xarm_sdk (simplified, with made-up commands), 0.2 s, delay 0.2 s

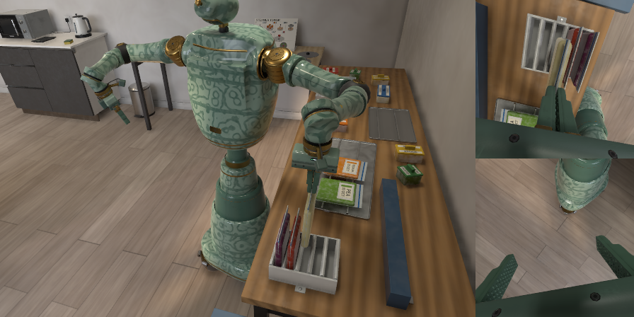R 294 -397 1094, -31 14 -94, 42 91 0, 110. L 417 538 1147, 0 -1 -100, 27 -96 1, 2. Base. Camera 1075 771 1702, -68 -48 -55, -55 83 -6
right.set_servo_cartesian([294.5, -397.0, 1094.1, -179.9, -20.2, 154.9])
right.set_gripper_position(850)
left.set_servo_cartesian([416.6, 537.8, 1146.9, 179.3, 0.0, 15.4])
left.set_gripper_position(13)
base.move(0.0, 0.0, 0.0)

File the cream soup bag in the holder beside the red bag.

right.set_servo_cartesian([294.1, -397.2, 1094.1, -179.9, -20.2, 154.9])
left.set_servo_cartesian([438.9, 541.9, 1146.4, 179.4, -0.3, 15.8])
left.set_gripper_position(0)
base.move(0.1, 0.0, 0.0)
